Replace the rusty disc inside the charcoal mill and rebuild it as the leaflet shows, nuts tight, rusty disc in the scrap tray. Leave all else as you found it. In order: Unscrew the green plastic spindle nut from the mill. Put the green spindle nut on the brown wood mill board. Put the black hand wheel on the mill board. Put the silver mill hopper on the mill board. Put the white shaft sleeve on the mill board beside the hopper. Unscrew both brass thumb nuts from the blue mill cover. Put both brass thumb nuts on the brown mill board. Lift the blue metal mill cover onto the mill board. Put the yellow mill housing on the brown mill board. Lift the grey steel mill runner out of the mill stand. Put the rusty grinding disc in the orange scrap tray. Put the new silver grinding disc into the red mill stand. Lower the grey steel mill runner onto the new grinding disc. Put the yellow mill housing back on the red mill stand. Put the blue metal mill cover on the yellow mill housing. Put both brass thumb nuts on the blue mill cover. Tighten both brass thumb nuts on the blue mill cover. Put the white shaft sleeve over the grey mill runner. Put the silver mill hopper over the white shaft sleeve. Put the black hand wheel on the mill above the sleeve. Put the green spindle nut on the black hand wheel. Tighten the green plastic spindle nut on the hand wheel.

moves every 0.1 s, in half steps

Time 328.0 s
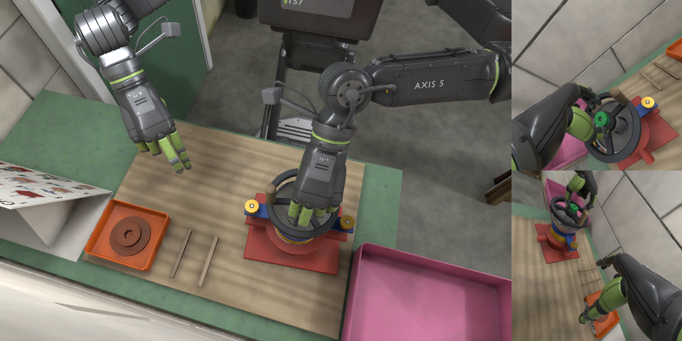C563 R456635332500600500549500413096t515488623i524606624m506606625r490541567l479540559e416624412 L521638301500600500529500596044t516484624i524425625m506425625r490460566l479461560e605588338

L549498522
L540498554
L494496546e494492500
L449498524e444490488
L427500525e429492485
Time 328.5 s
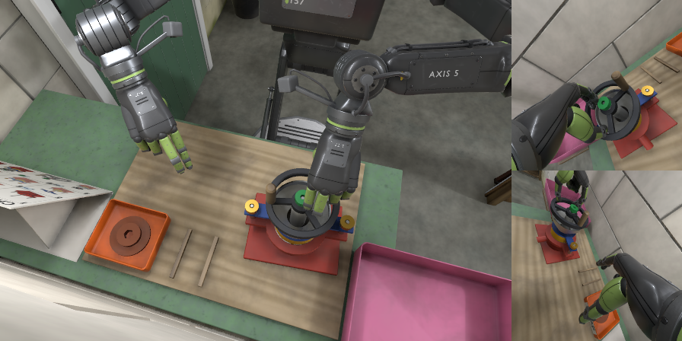C563 R457635332500600500549500413096t515488623i524606624m506606625r490541567l479540559e416624412 L525638308500600499528501596044t515481624i522420626m506425625r490460566l479461560e608587339

L427500529
L454498490i500506499
L488496449i500501500m501507499
L524498453m500501500
L545500478
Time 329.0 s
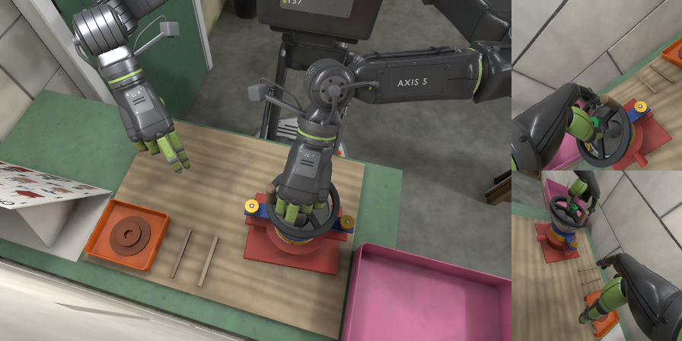C563 R455635333500600499549499413096t515488623i524606624m506606625r490541567l479540559e415624412 L516638303500600500529500596041t515481624i524425625m507426625r490460566l479461560e600588337

L551500484
L549498488e536500508
L547498522t499498500e546494512
L540498554
L496498546
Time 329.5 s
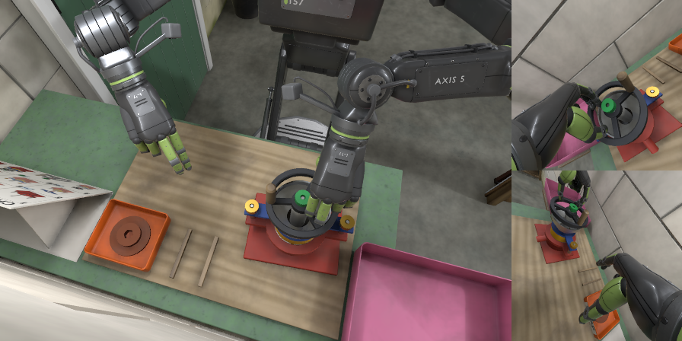C563 R456635332500600500549500413096t515488623i524606624m506606625r490541567l479540559e416624412 L528638306500600499529501596041t515481624i524425625m506425625r490460566l479461560e612588340

L449496524
L427498525
L427500529
L454500490i501506499e458496494
L488496449i500501500m501507499
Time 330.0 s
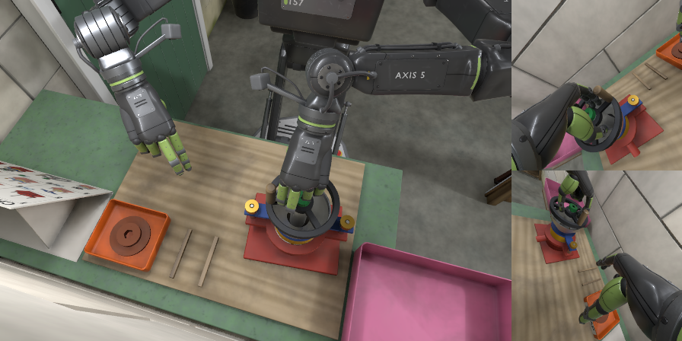C563 R456635332500600500549500413096t515488623i524606624m506606625r490541567l479540559e416624412 L514639308500600500529500596042t515481624i524425625m506424626r490460566l479461560e599587337

L522496453m500502500
L545500478
L551500484m500499500
L541498486
L508498510
